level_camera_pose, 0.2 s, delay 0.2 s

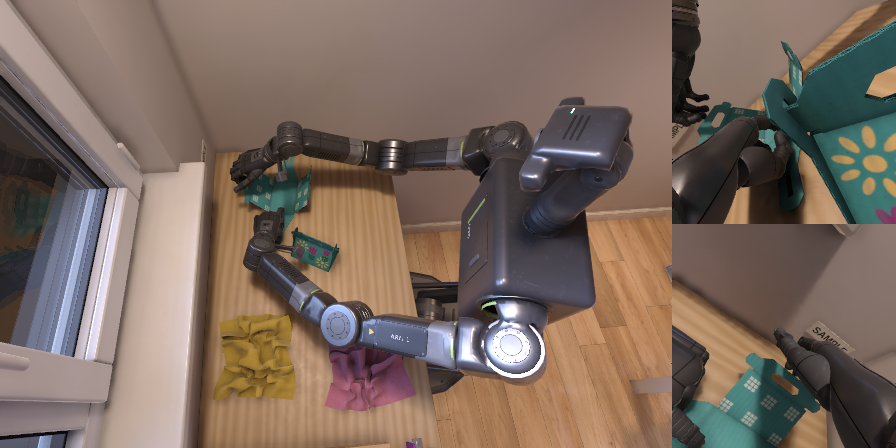R -210 972 615, -6 100 0, -100 -6 -2, 0, tips 65 96 80, 23 80 105, 5 82 110, -13 79 105, -32 69 91. L -150 1069 506, 1 97 25, -2 25 -97, 0, tips 33 -78 94, 29 -110 121, 5 -40 64, -10 -38 58, -22 -38 55. Base. Camera 1861, 3 90 44, 100 -3 0
R448743404494600500400494498000t500500500i500500500m500500500r500500500l500500500 L463767377501597525498525403000t500500500i500500500m500500500r500500500l500500500 B500500500

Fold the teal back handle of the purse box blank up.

R444740404506600500400506498000m500500501 L463770376500598521498521402000i498516504
